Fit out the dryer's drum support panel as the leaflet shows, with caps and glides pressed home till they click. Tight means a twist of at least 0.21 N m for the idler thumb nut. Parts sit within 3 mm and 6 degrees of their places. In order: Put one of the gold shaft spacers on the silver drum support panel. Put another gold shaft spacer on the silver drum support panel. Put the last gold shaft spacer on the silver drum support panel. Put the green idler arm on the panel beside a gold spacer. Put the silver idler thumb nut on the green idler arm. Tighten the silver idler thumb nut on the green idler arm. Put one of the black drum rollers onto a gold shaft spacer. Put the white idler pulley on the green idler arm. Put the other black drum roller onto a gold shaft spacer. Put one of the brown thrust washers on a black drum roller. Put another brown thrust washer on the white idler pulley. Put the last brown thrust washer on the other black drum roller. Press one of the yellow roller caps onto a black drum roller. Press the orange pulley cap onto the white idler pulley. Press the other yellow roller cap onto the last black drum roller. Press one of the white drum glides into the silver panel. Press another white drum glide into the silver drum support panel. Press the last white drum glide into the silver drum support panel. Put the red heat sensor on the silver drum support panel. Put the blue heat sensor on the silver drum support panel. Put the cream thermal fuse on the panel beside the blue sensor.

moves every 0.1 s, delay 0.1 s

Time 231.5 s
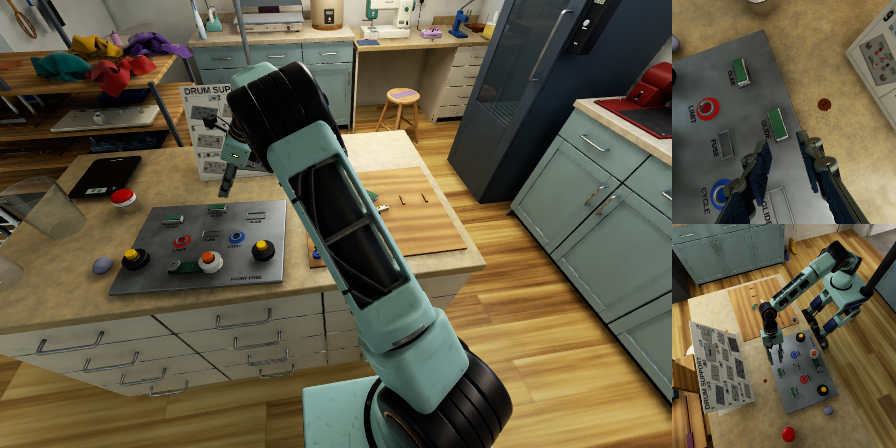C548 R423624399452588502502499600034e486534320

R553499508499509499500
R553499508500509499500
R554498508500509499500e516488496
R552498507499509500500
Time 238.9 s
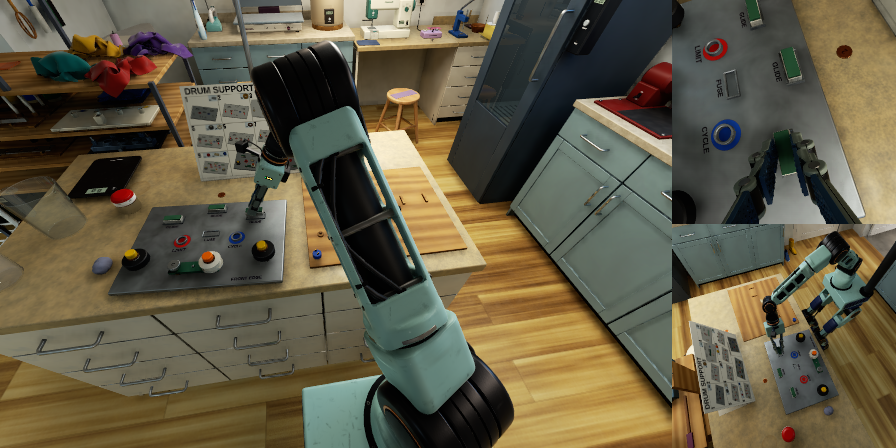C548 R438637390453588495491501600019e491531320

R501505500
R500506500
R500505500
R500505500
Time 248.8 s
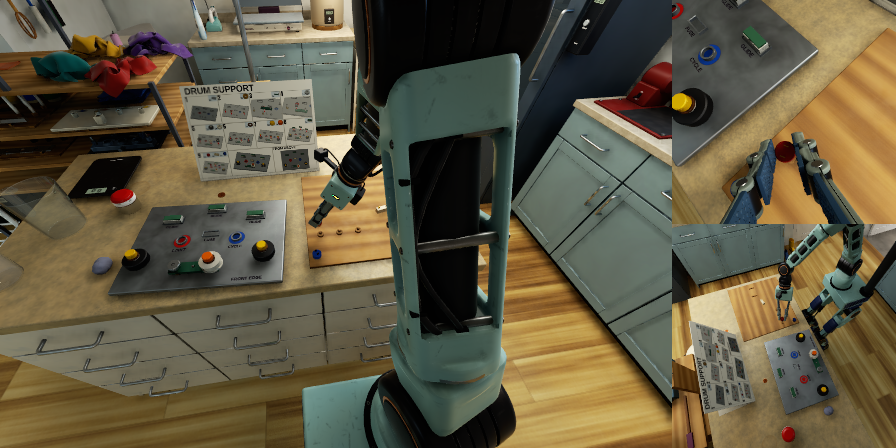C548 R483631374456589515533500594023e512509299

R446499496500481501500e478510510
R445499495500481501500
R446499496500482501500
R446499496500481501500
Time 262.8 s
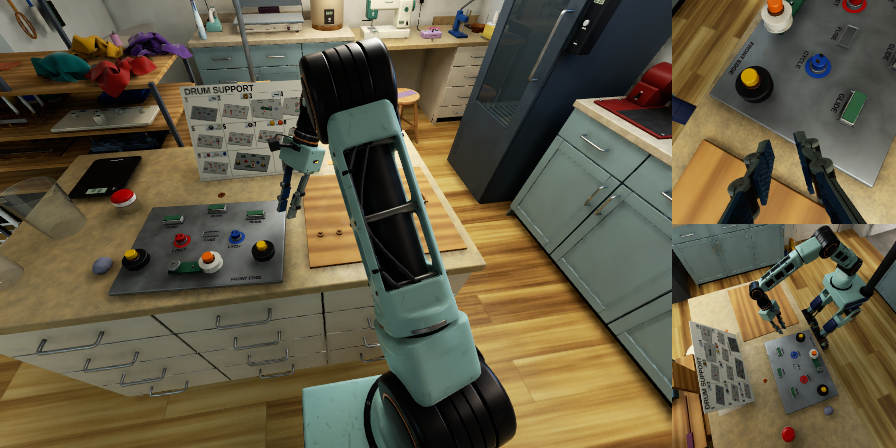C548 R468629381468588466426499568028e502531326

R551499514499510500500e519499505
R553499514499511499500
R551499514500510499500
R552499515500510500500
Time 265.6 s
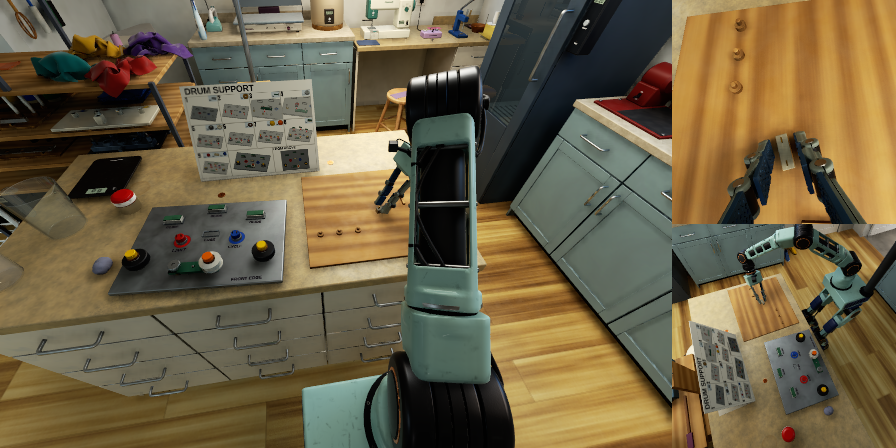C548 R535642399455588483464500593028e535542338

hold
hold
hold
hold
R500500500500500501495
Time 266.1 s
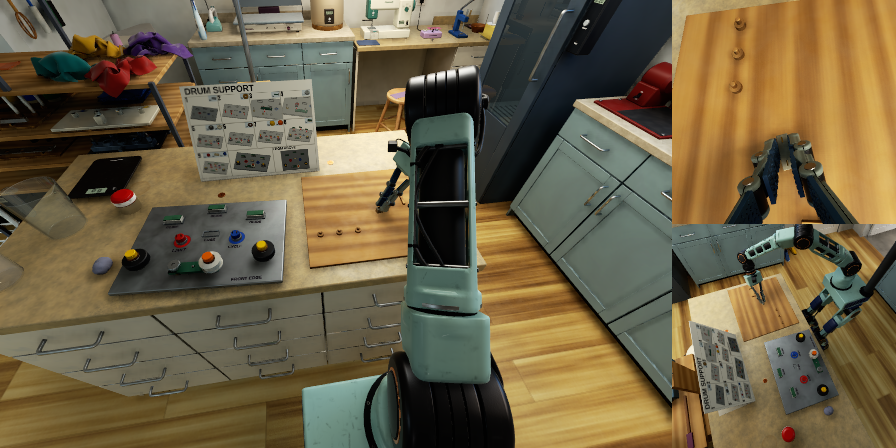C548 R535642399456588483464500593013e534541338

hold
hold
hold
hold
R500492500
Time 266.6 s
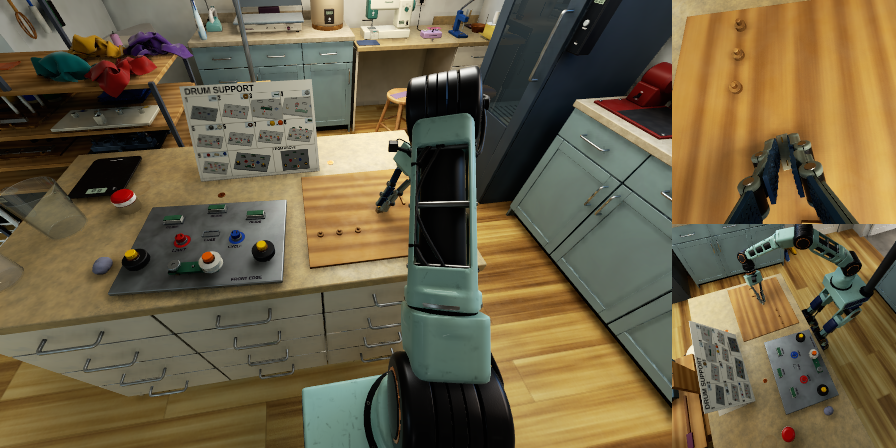C548 R535642399455588483464500593013e535542338

R497483500e494492495
R484476497500502500500e487485490
R468475494500503500500
R457479491500503500500
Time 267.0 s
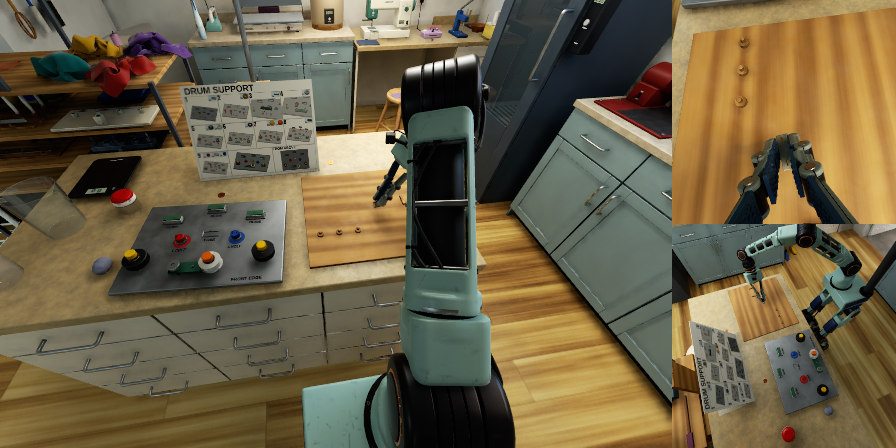C548 R530634398455588484466500594013e532538336

R452486490499503500500
R450490490499503500500
R449491490500503500500
R449491490500503500500
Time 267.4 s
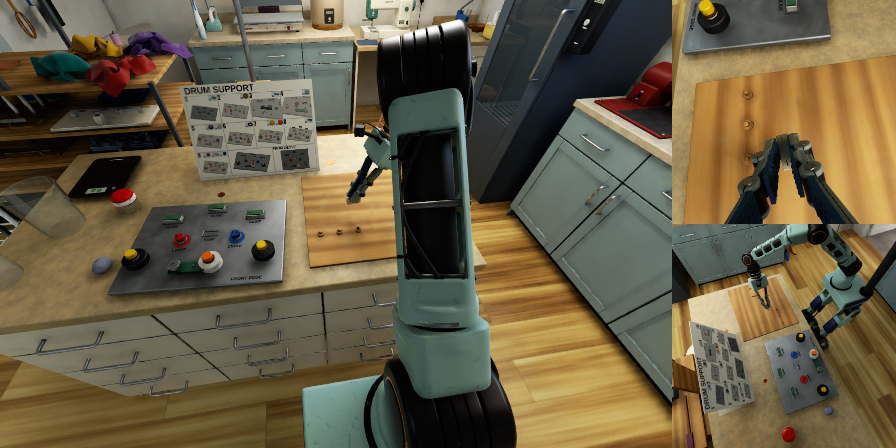C548 R509628393455588486471500596013e522528328

R449492490500503500500
R449494490500503500500
R449496489500503501500
R449497489500503501500
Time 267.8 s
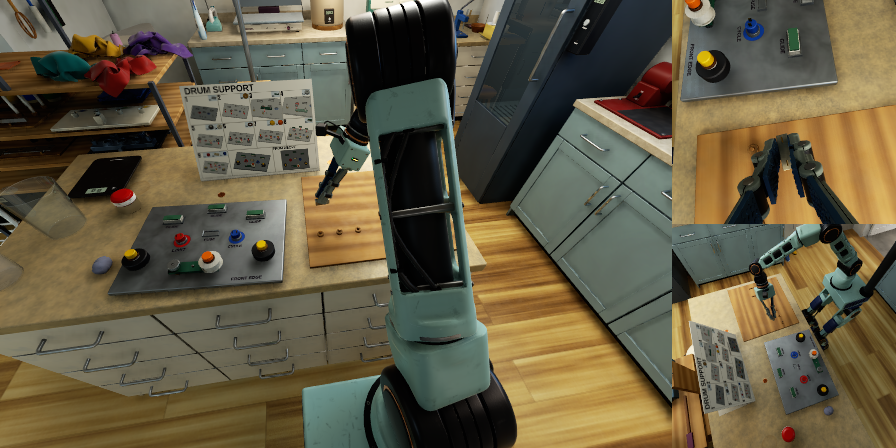C548 R486625389454588488475500597013e513522321

R450498490500503500500
R449499490500503500500e479497488
R449501490500503500500e478498489
R449503490500503500500
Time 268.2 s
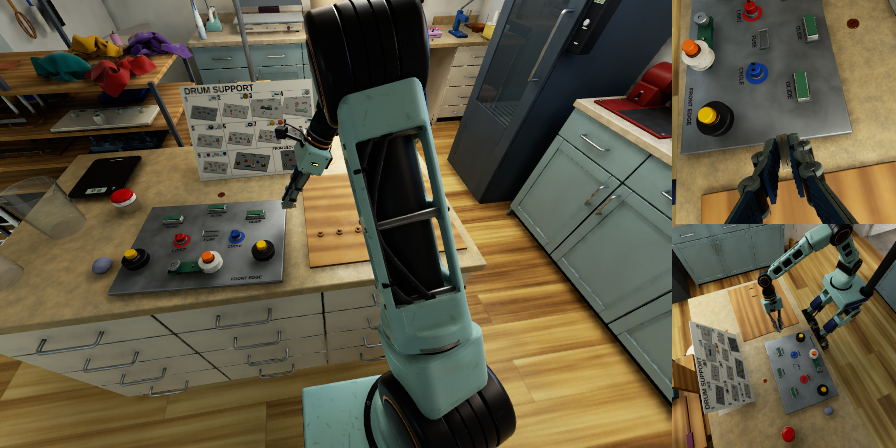C548 R463624384454588490480501598013e505520315

R450504490500503501500
R449506489501504501500
R449507489501504500500
R449507490500503500500
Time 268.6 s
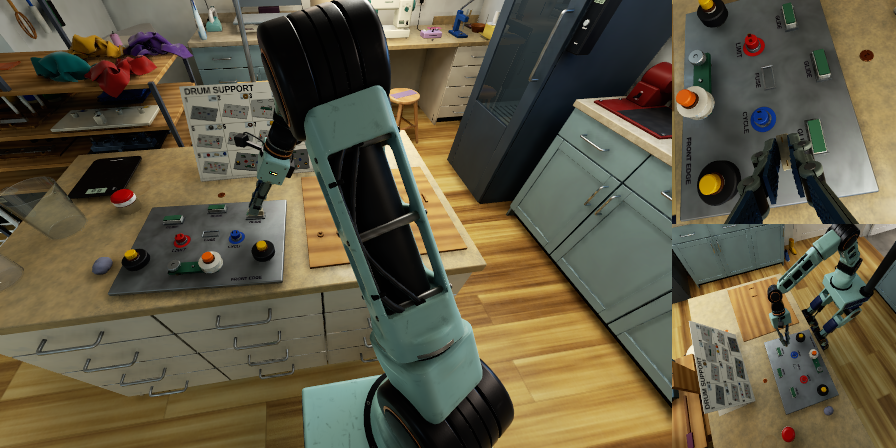C548 R441627379453588492485501599013e496521312

R450507490500503501500
R454508491501503501500
R458508491501503501500
R465510493
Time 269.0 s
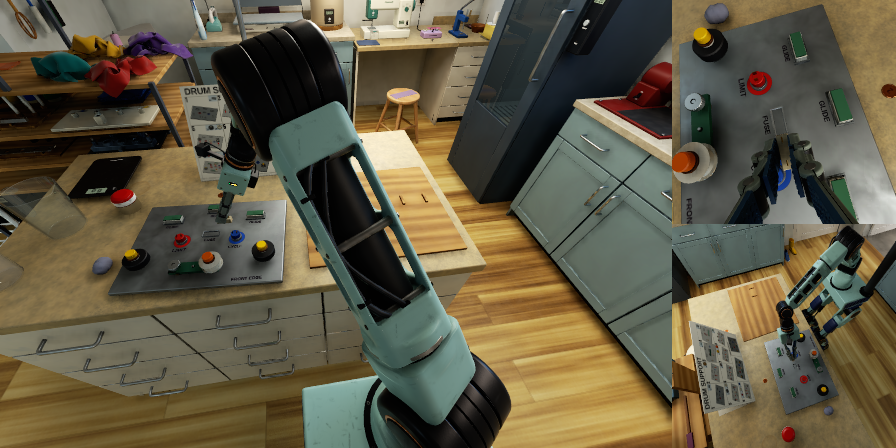C548 R419630375453588494489501599013e487525310

R474511495500502500500
R485511497
R494509498
R498505500
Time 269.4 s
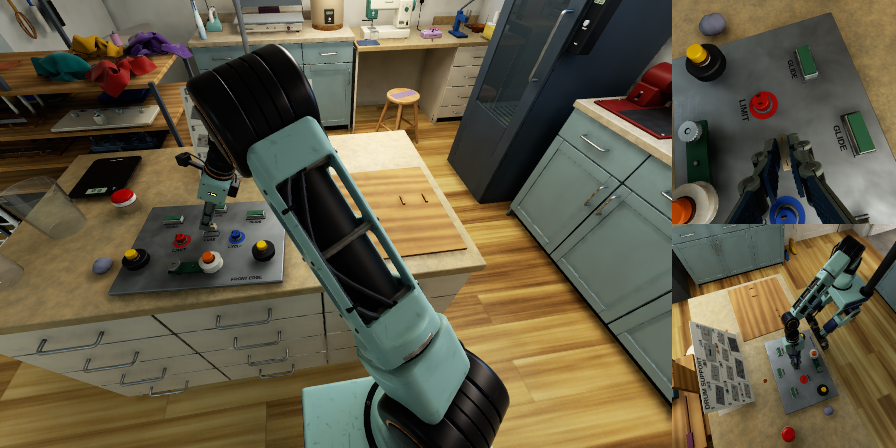C548 R410635372453588495491501600013e481529310

hold
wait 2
R501501500
R501504500
R500506500
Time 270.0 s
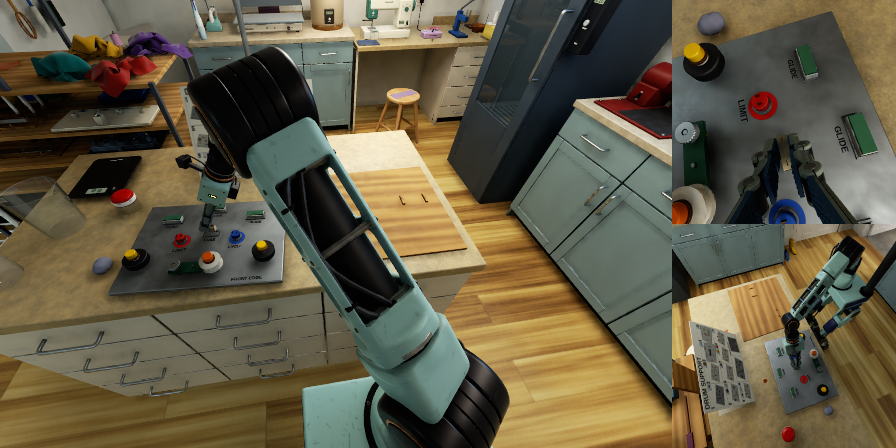C548 R410636372453588495491501600013e481530311

R500506500
R500505500
R500505499
R500505499
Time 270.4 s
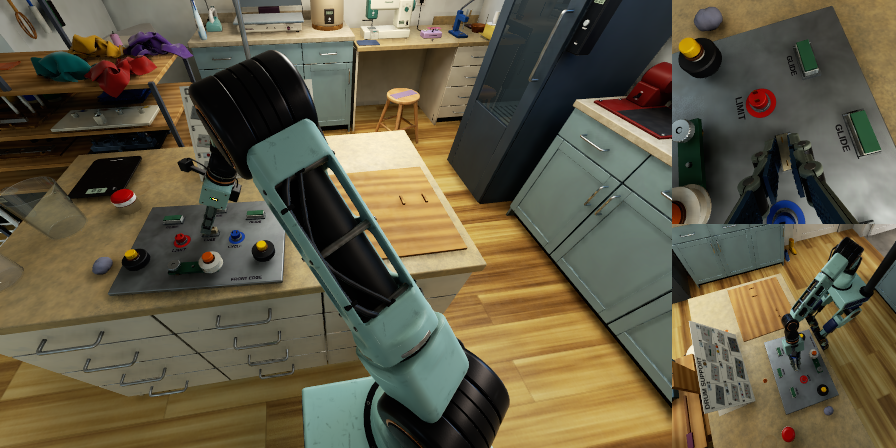C548 R410638372453588495491501600013e480531311

R500505500
R500503500
R500501500
R500500500
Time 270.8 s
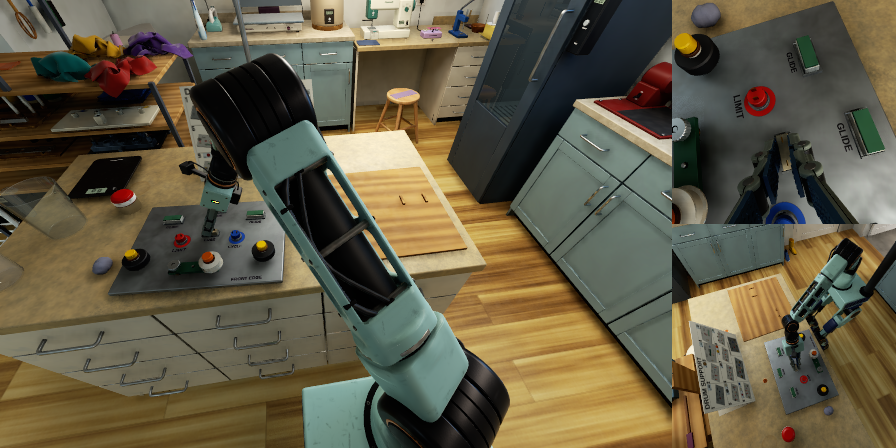C548 R410640372453588495491501600013e480531312

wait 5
R500500500500500500510
hold
hold
hold
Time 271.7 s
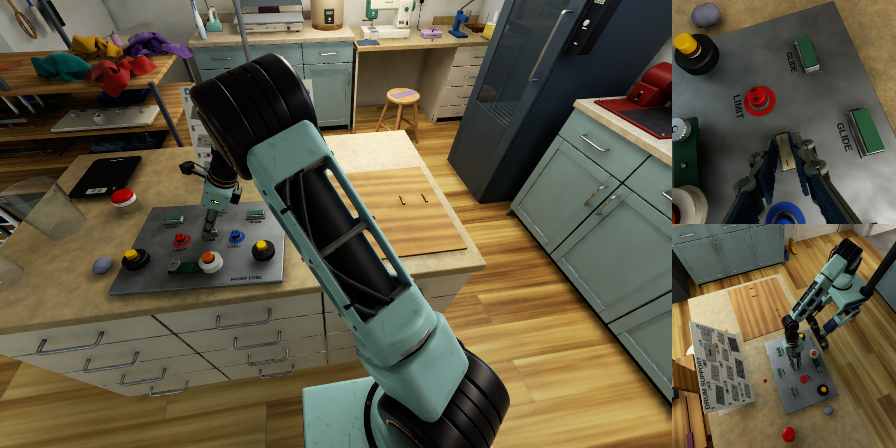C548 R410640372453588495491501600023e480531312

R500497500
R500490500
R499478499500500500537
R496465497501500499500
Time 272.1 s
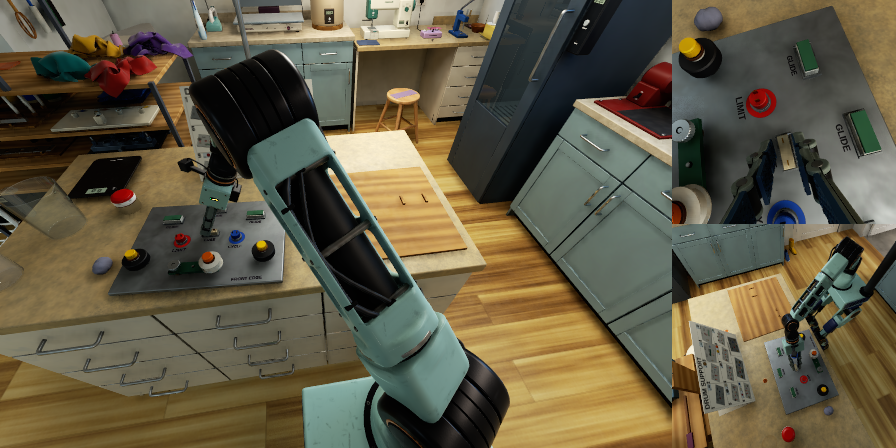C548 R410637372453588495491501600023e480531311

R493456495501500498500
R491452494500500498500
R490453493500500498500
R490457493500500498500
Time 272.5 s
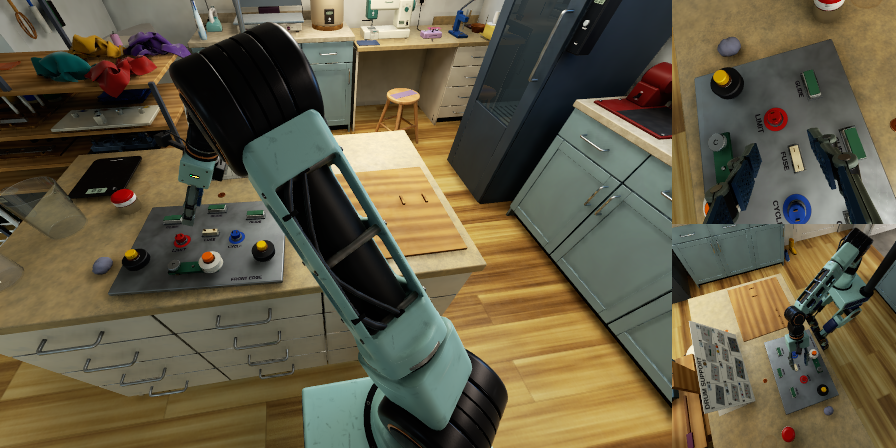C548 R407618370455589496492500600060e482524305

R491464494500500498500
R493471495
R494479496500500499500
R495486497
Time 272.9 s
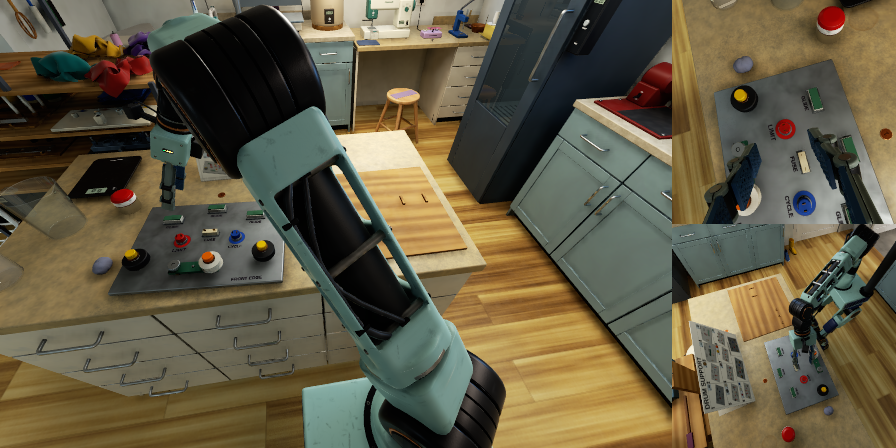C548 R403603367457590496492500600060e482521300

R496494498
hold
hold
hold
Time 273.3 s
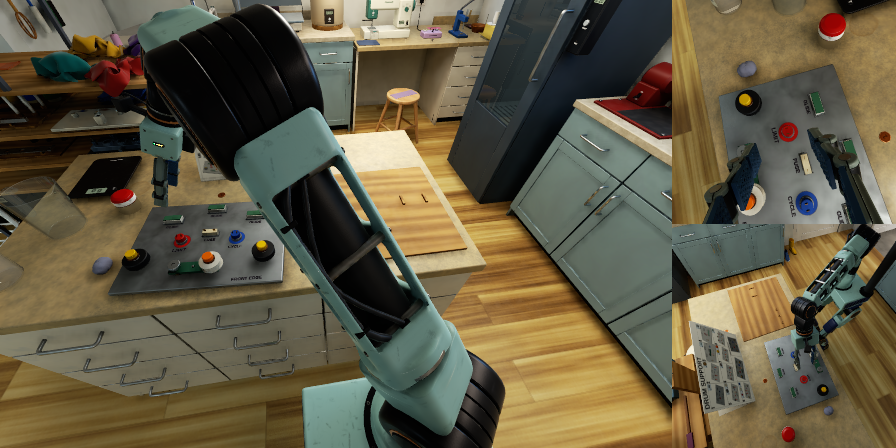C548 R402600367457590497492500600060e482521299

hold
hold
hold
hold
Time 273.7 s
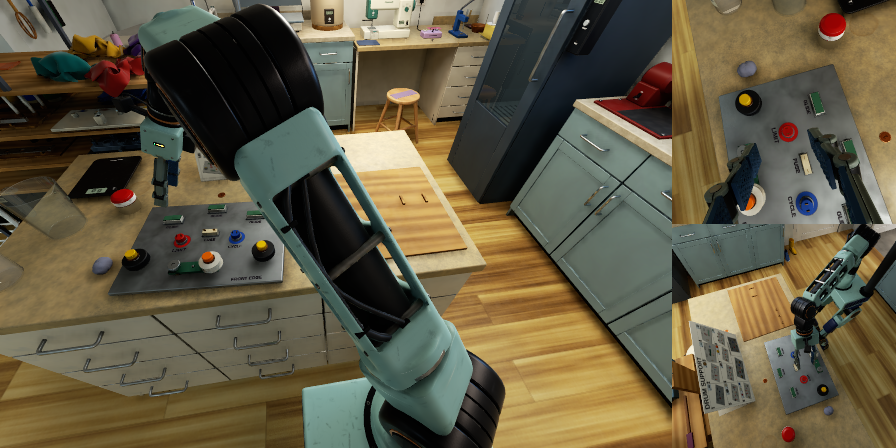C548 R402600367457590496492500600060e482521299

hold
hold
hold
hold
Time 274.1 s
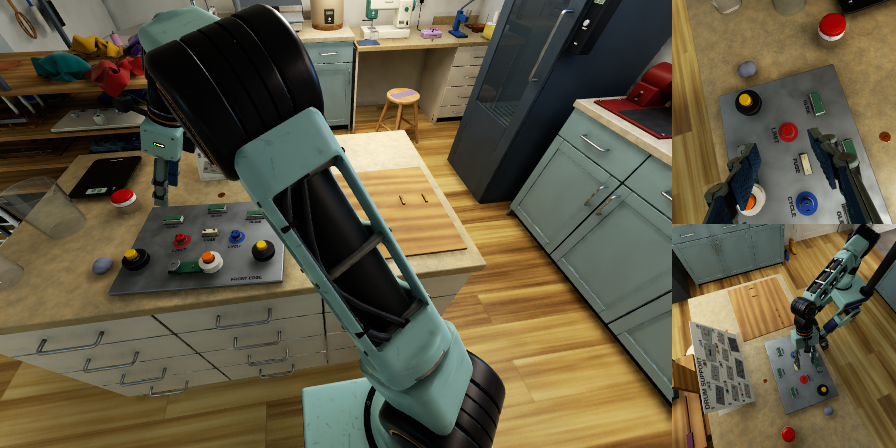C548 R402600367457590496492500600060e482521299

done
